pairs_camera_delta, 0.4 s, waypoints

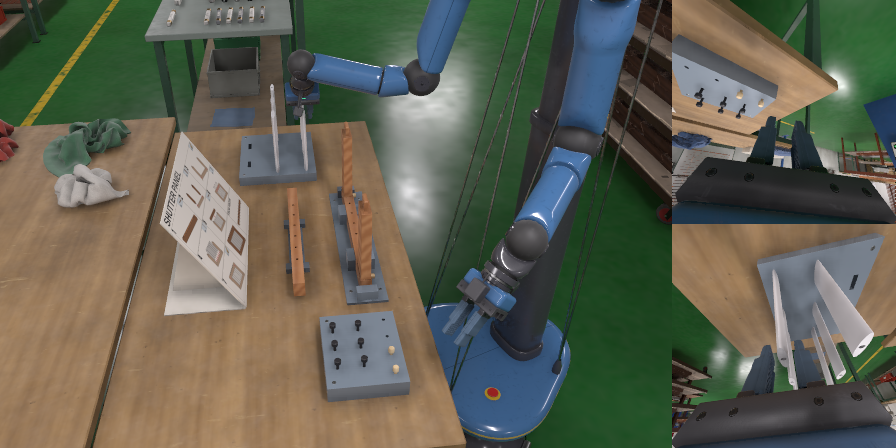R -99 -332 1772, -3 41 91, -99 8 -7, 30. L 230 212 1133, -55 82 16, 52 49 -70, 24. Base. Camera 982, -2 -81 -59

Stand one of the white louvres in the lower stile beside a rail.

R: position x=+0 y=+0 z=+0 rotation rx=+0.0 ry=-0.1 rz=+0.1 grip=-30 | L: position x=+0 y=+0 z=+0 | base forward=+0 left=+0 turn_left=+0.0
